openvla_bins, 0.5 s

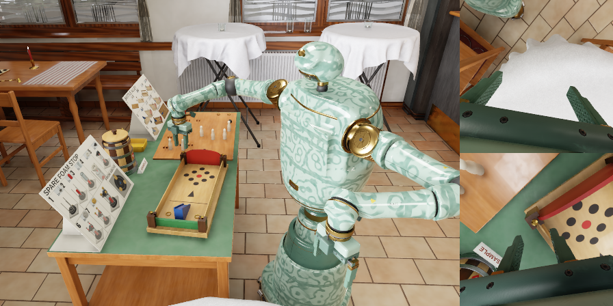R -235 -40 1669, 1 87 50, 87 24 -43, 46. L 277 307 935, 2 86 51, 45 44 -77, 110. Base. Camera 942, -2 -86 -51

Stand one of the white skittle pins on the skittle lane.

118 84 212 129 148 139 106 128 128 128 128 128 128 255 128 128 128
